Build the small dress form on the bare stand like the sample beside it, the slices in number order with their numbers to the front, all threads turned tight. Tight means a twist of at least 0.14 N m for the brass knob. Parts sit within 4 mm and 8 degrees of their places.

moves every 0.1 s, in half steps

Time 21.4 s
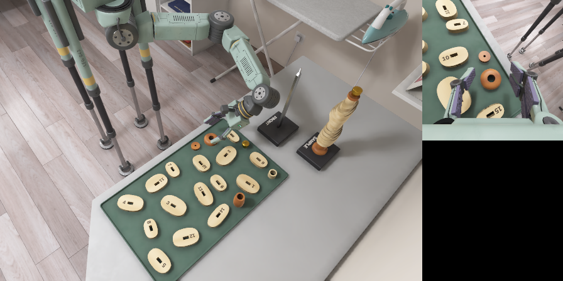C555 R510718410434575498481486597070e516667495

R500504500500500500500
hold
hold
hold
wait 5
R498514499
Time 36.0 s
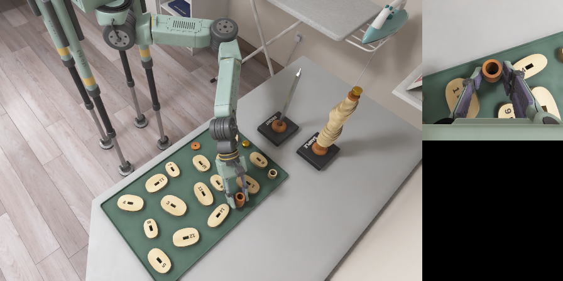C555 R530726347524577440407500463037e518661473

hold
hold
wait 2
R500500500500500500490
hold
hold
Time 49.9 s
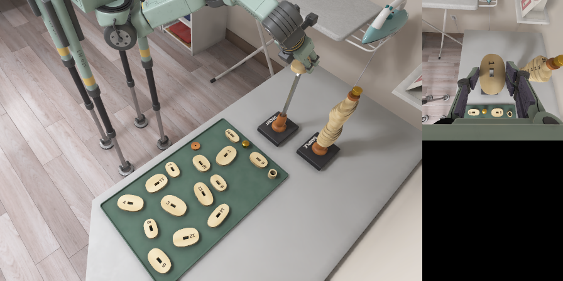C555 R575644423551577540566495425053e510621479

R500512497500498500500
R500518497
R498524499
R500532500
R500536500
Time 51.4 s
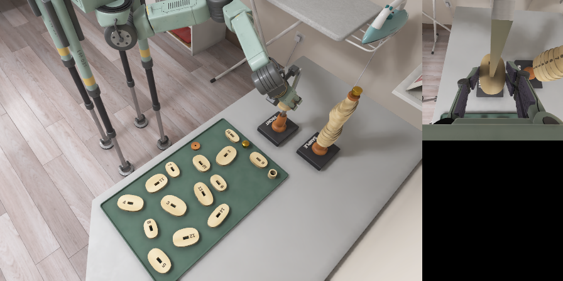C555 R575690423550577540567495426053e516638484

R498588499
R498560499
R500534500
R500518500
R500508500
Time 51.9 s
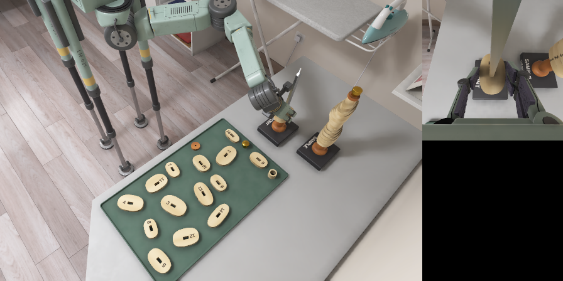C555 R574704423550577540567495426053e517646484

R500504500500500500513
hold
hold
hold
hold
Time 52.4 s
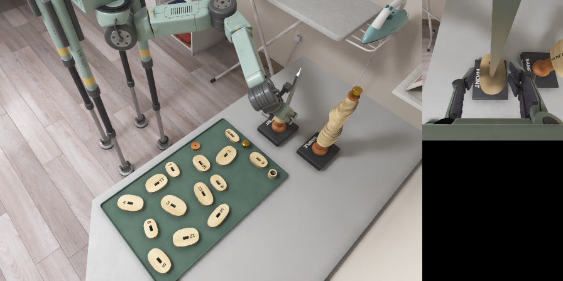C555 R574705422550577540567495426066e517646484

hold
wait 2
R483494485
R465488469500502500500e498478479
R442482450500508500500e495462469
R428480439500514500500
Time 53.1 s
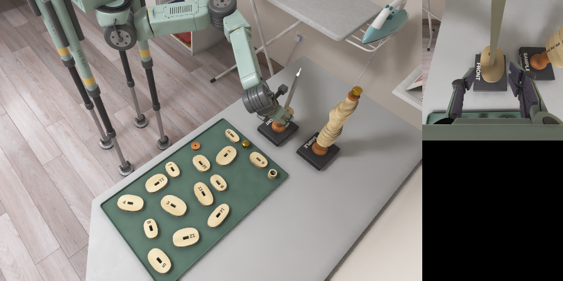C555 R568703417551577539565495424066e517642480

R413486433500530500500
R407492437502546501537
R417502451502558501500
R430510463500564500500
R440516473500568500500
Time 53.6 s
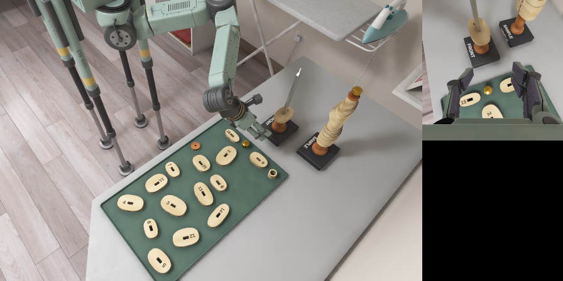C555 R547702403563576516529496405081e515637482

R442516474502570501500
R443516476502568501500
R442518474500568500500
R442520474499568502500
R443524476499566502500
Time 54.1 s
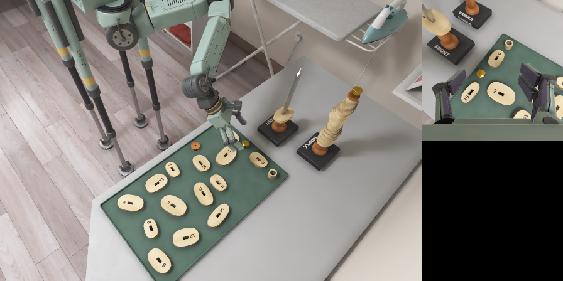C555 R532706396561576477469496405103e514638496

R448536479500560500500
R453548483500552500500
R469550487500534500500e500522517
R483544493500518500500
R494528498
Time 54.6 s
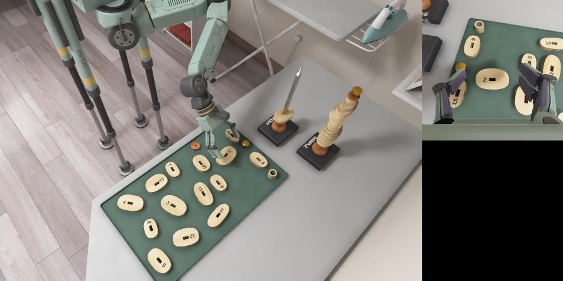C555 R522717392548576457436497423103e513643503

R500516500
hold
hold
hold
hold
R500514500502502501500
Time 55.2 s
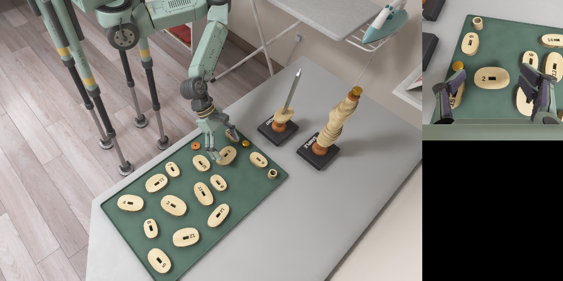C555 R522719392548576457436497423103e513645503

R500528500
R500538500
R500538500499500502500
R500530500
R499522502
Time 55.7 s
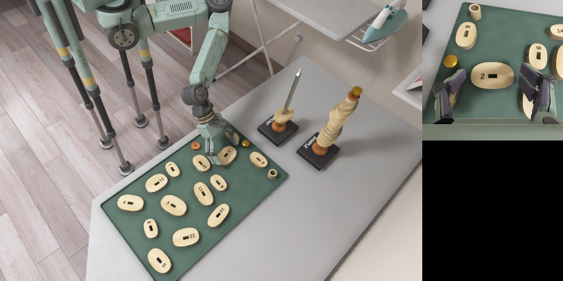C555 R522727392547577456435496424103e514651502

R498512499
R500508500
R500504500
hold
hold
R500500500500500500478
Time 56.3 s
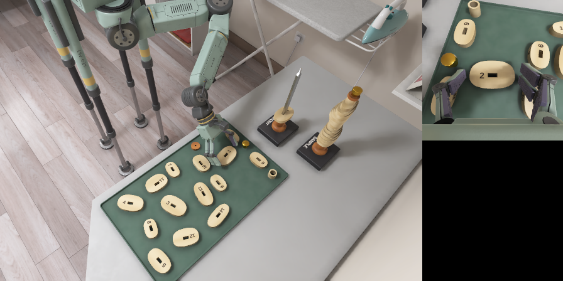C555 R522729392547577456435496424103e514653502

hold
hold
hold
hold
hold
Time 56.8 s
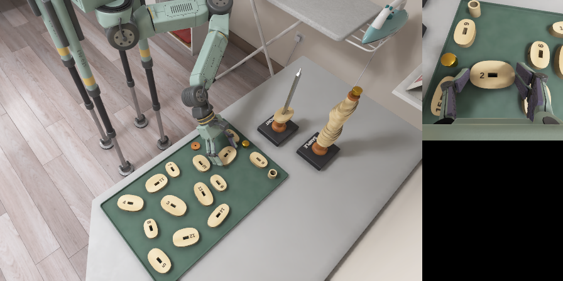C555 R522729392547577456435496424089e514653502

hold
hold
R500480500e498478499
R502458501
R504430508
R507416515500502500500
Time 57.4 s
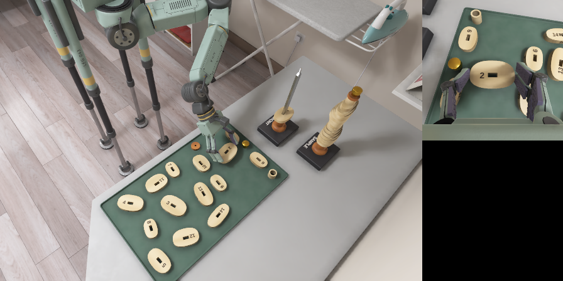C555 R522721393547577456435496424089e513646503

R512402524e469424542
R516400532500504500500e459420552
R521404543500504500500e456452567
R526406552500504500500e455480578
R530412557500504500500
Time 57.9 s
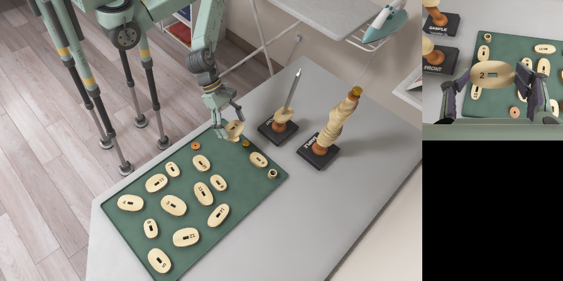C555 R526696402545577455433496426089e503632519

R533414557500506500500
R537412554500506500500
R539410548500506500500
R542408541500506500500
R543408532500506500500
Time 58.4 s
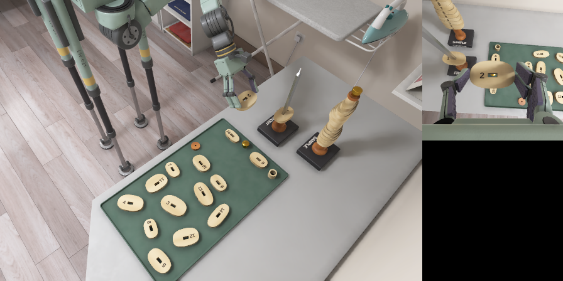C555 R536673415543577453429496430089e491626533

R548406523498506499500
R551408515500504500500
R561414512500504500500
R572424513500504500500
R587444517
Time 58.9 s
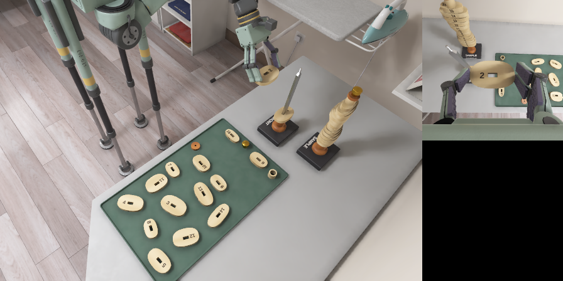C555 R550651420540577450426495433089e491625531

R597460517500502497500
R595478516500502497500
R584492515
R565500513
R547502510
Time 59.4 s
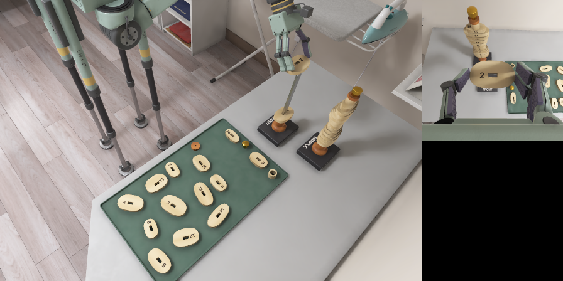C555 R572645424539577449424496435089e498627524

R526504505
R513502502
hold
R500500500
R500500500
hold
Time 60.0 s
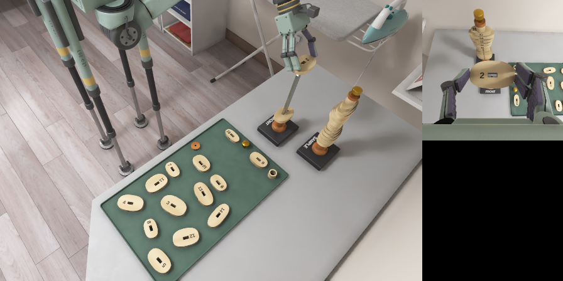C555 R576645425540577450425496434089e499628523

hold
R500504500
R500510500
R500520500
R500524500
R500532500
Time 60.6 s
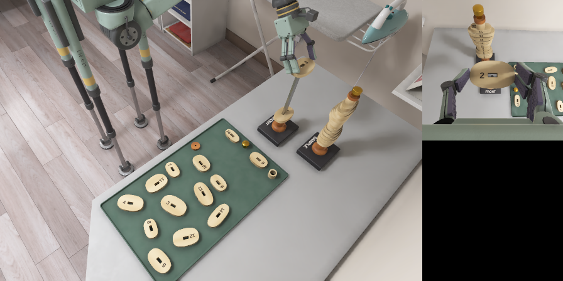C555 R576649425540577450425496434089e499630524

R499536502
R499540502
R500540500500502500500
R500552500
R500566500
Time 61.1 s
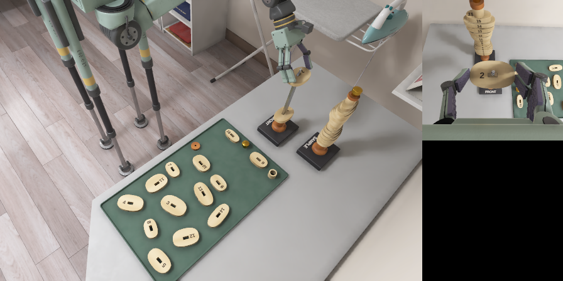C555 R576659425540577449424496435089e499635526

R500582500
R500596500
R500608500
R500612500
R498614499
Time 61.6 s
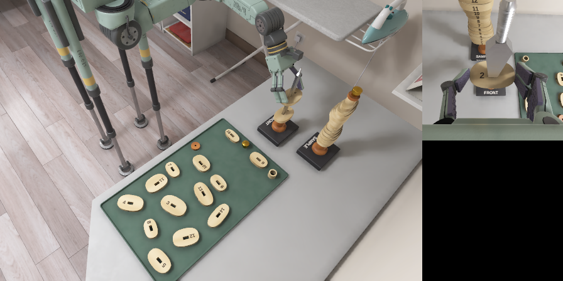C555 R576684425540576449424496435089e500646530

R498604499
R500578500
R500544500
R500522500
R500512500
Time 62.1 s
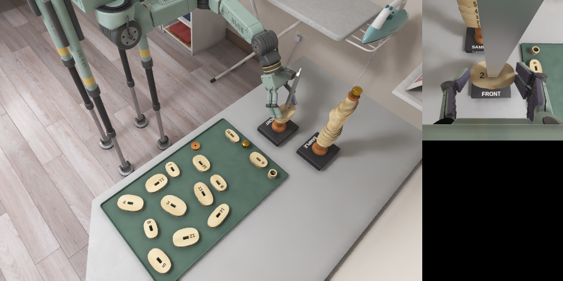C555 R576702425540577449424496435089e500654530

R500506500
R500502500500500500513
hold
hold
hold
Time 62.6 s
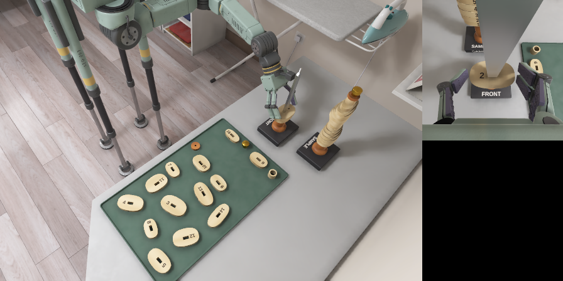C555 R576703424540577449424496435100e500655530

hold
hold
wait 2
R484494515500498500500
R461486529500494500500
R432480535500480500500
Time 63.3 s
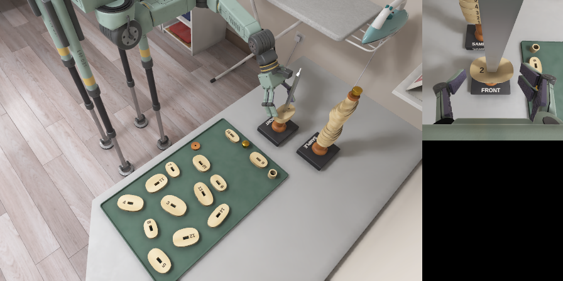C555 R572701427541576450426496433102e498653534

R411482524500466500500e463466537
R402490498502450501500e490480510
R404496472502440501503
R414500449500434500503
R422504437500430500500
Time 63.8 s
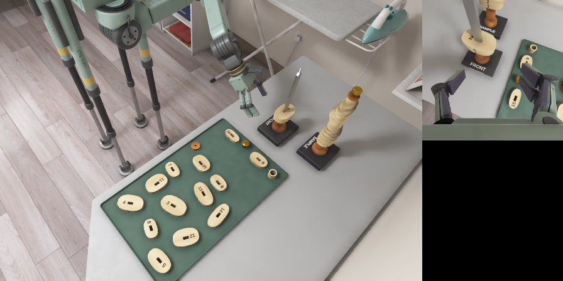C555 R549699426558577472461496408105e499647532

R427506427500428500500
R429508421500428500500
R426510415502430501500e563478293
R424512411502432501500e532452285
R417510404503434500500e500426281
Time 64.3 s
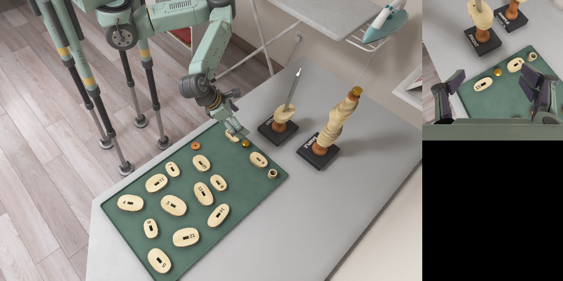C555 R530701406563577511522496402105e516641485

R415510403500438500500e472432295
R410510399500442500500e457460312
R412512400499448502500e446482334
R412514398499456502500e434490347
R413512396498462499500e424494360
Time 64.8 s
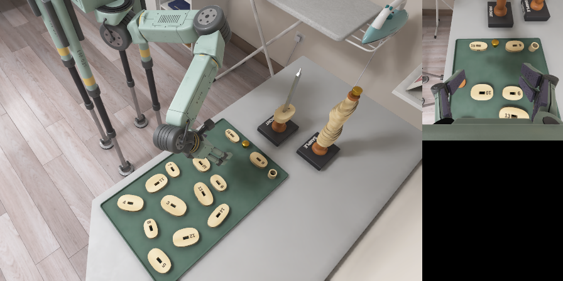C555 R509704380550576541566497425105e505631438

R408512395498470499500e419510368
R412514398499476502500e412512383
R413520396499478502500e406526391
R414524397497478500500e396532396
R422536410497482500500e402546410
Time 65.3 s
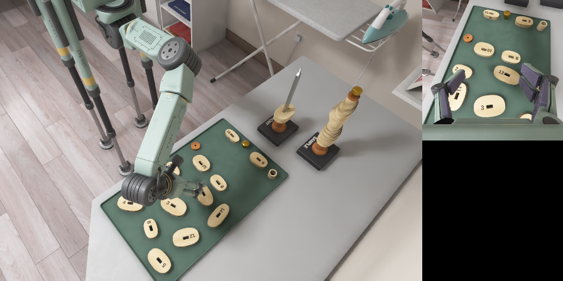C555 R486708354539576552582497443105e481636407

R437540427498486499500
R461542452500492500500
R477542471500496500500
R492530487
R498518496497500500500
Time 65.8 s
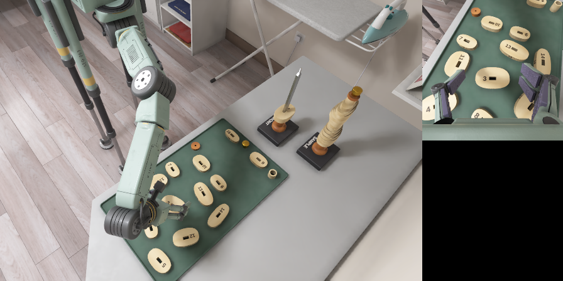C555 R475718342535576555586497450105e466648395

hold
hold
hold
R503514500
R504528501
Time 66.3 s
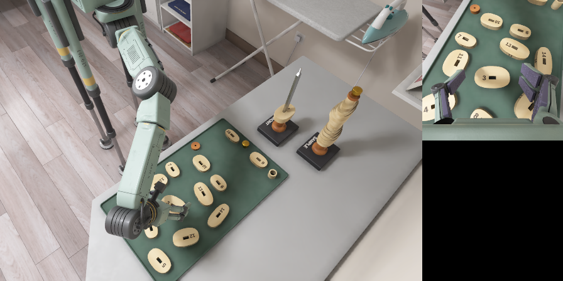C555 R476719342535577554586497450105e467649395

R502540501501502498500
R502540501
R500534500
R501522498
R498512499
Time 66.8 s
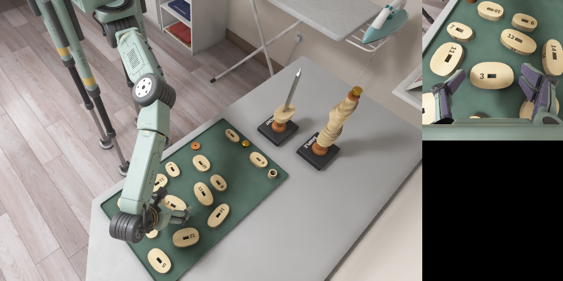C555 R476728342535576554586496449105e466654395

R500506500
hold
hold
R500500500500500500476
hold
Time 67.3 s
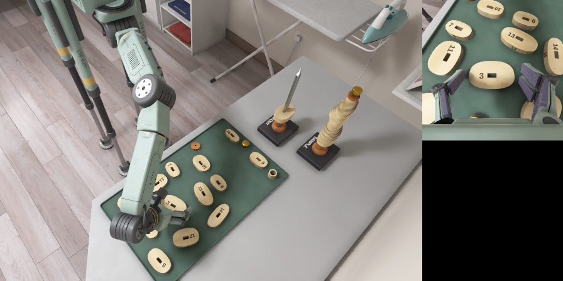C555 R476729342536576554586496449104e466654395

hold
hold
hold
hold
hold
hold
